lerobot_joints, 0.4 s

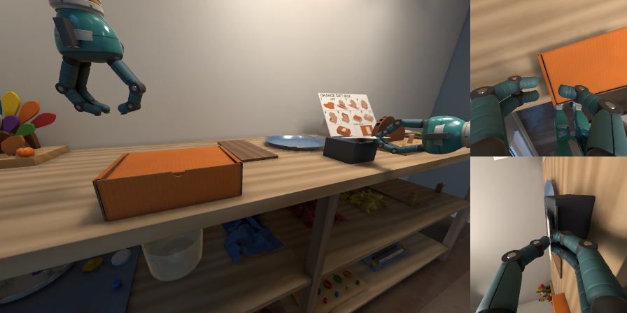R joints 37 63 -19 67 -48 27 -68, 673 -446 994, 90 40 -20, -19 -6 -98, 0, tips 0 -5 145, 12 8 146, -12 8 146. L joints 130 66 -117 97 -65 67 -45, 511 231 1067, 15 0 -99, 0 -100 0, 27, tips 0 22 129, 12 -22 131, -12 -21 131. Torso joints 479. Base. Head 0 17. Camera 201 0 1078, 96 0 -30, 0 -100 0
{"right_j1.pos": 37.0, "right_j2.pos": 63.0, "right_j3.pos": -19.4, "right_j4.pos": 67.2, "right_j5.pos": -47.9, "right_j6.pos": 27.1, "right_j7.pos": -67.7, "right_grip.pos": 0, "right_thumb_x.pos": 0.0, "right_thumb_y.pos": -4.9, "right_thumb_z.pos": 145.1, "right_index_x.pos": 11.5, "right_index_y.pos": 7.6, "right_index_z.pos": 146.1, "right_middle_x.pos": -11.5, "right_middle_y.pos": 7.9, "right_middle_z.pos": 146.1, "left_j1.pos": 129.7, "left_j2.pos": 66.2, "left_j3.pos": -117.1, "left_j4.pos": 96.7, "left_j5.pos": -64.5, "left_j6.pos": 67.1, "left_j7.pos": -45.3, "left_grip.pos": 21, "left_thumb_x.pos": 0.0, "left_thumb_y.pos": 22.3, "left_thumb_z.pos": 129.4, "left_index_x.pos": 11.5, "left_index_y.pos": -21.6, "left_index_z.pos": 130.7, "left_middle_x.pos": -11.5, "left_middle_y.pos": -21.1, "left_middle_z.pos": 130.7, "t1.pos": 478.6, "forward.pos": 0.0, "left.pos": 0.0, "turn_left.pos": 0.0, "pan.pos": -0.1, "tilt.pos": 17.2}

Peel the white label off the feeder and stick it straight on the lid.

{"right_j1.pos": 33.9, "right_j2.pos": 69.6, "right_j3.pos": -18.9, "right_j4.pos": 74.5, "right_j5.pos": -47.0, "right_j6.pos": 25.1, "right_j7.pos": -62.3, "right_grip.pos": 0, "right_thumb_x.pos": 0.0, "right_thumb_y.pos": 6.3, "right_thumb_z.pos": 139.3, "right_index_x.pos": 11.5, "right_index_y.pos": -1.2, "right_index_z.pos": 142.4, "right_middle_x.pos": -11.5, "right_middle_y.pos": -0.7, "right_middle_z.pos": 142.4, "left_j1.pos": 129.7, "left_j2.pos": 66.3, "left_j3.pos": -117.1, "left_j4.pos": 96.8, "left_j5.pos": -64.6, "left_j6.pos": 67.1, "left_j7.pos": -45.2, "left_grip.pos": 21, "left_thumb_x.pos": 0.0, "left_thumb_y.pos": 21.6, "left_thumb_z.pos": 129.2, "left_index_x.pos": 11.5, "left_index_y.pos": -21.6, "left_index_z.pos": 130.1, "left_middle_x.pos": -11.5, "left_middle_y.pos": -21.6, "left_middle_z.pos": 130.2, "t1.pos": 478.6, "forward.pos": 0.0, "left.pos": 0.1, "turn_left.pos": 0.0, "pan.pos": 0.1, "tilt.pos": 17.3}
